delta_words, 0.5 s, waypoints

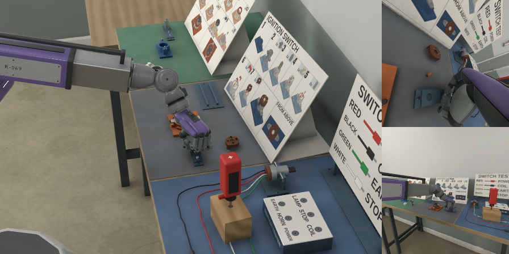R -23 1143 1451, -14 96 -26, 88 0 -48, 0, tips 17 37 105, 19 56 104, 7 36 87, -9 32 78, -18 32 70. Base. Camera 1153, -2 58 81, 100 3 0

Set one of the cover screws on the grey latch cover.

R right 0t501503498i501498499m500497493r500498493l501499495 B500500500
